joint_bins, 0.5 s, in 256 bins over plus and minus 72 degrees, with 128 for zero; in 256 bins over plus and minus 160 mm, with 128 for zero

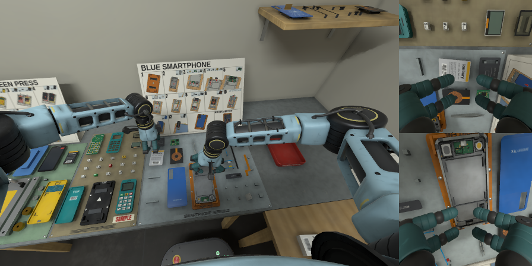R joints 80 36 -103 111 75 -68 -4, 400 -70 42, 2 12 -99, 15 98 12, 21, tips 19 -18 109, 19 19 109, -19 18 109, -19 -18 109. L joints 91 28 -111 80 -85 70 51, 528 135 65, 0 0 -100, 100 -1 0, 31, tips 19 23 109, 19 -24 109, -19 -24 109, -19 23 109. Torso joints 688. Base. Head -8 50. Camera 130 -9 600, 64 -9 -77, -13 -99 0

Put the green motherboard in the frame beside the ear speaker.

130 159 127 152 122 121 176 50 128 128 128 128 128 128 128 128 128 128 128 128 116 95 132 80 132 130 114 70 128 128 128 128 128 128 128 128 128 128 128 128 128 128 128 128 128 128
